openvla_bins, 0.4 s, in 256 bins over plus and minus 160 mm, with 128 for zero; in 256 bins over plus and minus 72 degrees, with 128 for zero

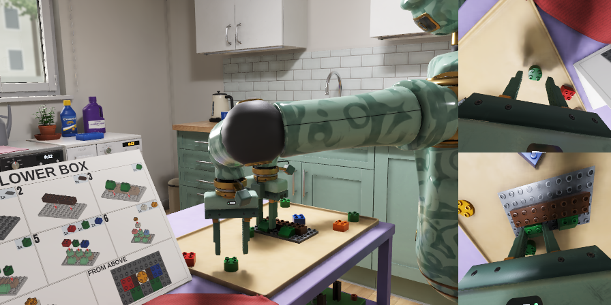R 98 186 1138, 2 99 16, 75 9 -66, 31. L 5 205 916, 2 99 15, -100 3 -6, 47. Base. Camera 401, -3 -99 -16

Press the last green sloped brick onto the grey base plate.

128 119 127 128 128 128 0 128 128 128 128 128 128 110 128 128 128
